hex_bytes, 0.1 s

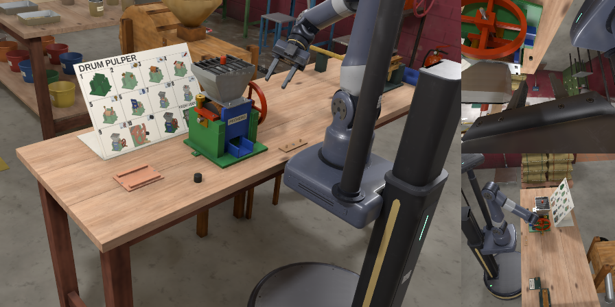R 173 534 1354, -45 67 -59, 88 24 -40, 47. Base. Camera 775, 3 51 86, 100 -6 0

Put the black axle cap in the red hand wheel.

71C7F189E75285B72893A800800800
